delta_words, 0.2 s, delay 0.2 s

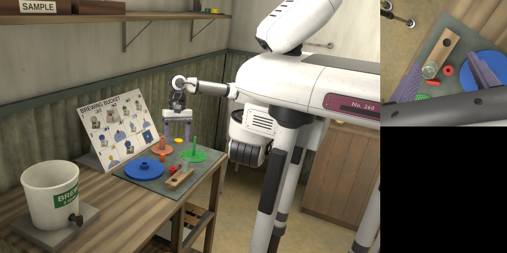R -11 512 1058, 6 97 -23, -96 -1 -28, 70. Base. Camera 722, 3 39 92, 100 -8 0

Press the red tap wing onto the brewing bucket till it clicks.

R right 23 down 47 away 84 tipnear 3 cw 10 tipright 1 B500500500
